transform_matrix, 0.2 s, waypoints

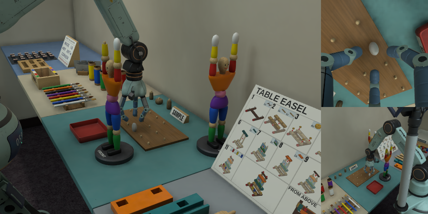R 457 142 72, -1 -1 -100, -73 69 0, 46, tips 0 -31 147, 27 15 147, -27 16 147. Base. Camera 318 -963 593, 20 90 -40, 98 -20 2
matrix: -0.687 -0.727 -0.014 0.457 -0.727 0.687 -0.009 0.142 0.017 0.004 -1.000 0.072; gripper: 0.046; thumb: 0.000 -0.031 0.147; index: 0.027 0.015 0.147; middle: -0.027 0.016 0.147
base: 0.000 0.000 0.000

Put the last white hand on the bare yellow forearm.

matrix: -0.687 -0.726 -0.011 0.457 -0.726 0.687 -0.008 0.142 0.013 0.002 -1.000 0.068
